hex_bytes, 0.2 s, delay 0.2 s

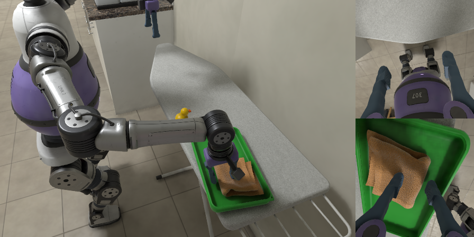R 137 641 446, 18 98 3, -97 18 -16, 44. L -105 431 1014, 0 100 0, 36 0 -93, 100. Camera 1563, 0 68 74, 100 0 0

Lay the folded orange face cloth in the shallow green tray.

8048048218008008008EB800800800800800800000
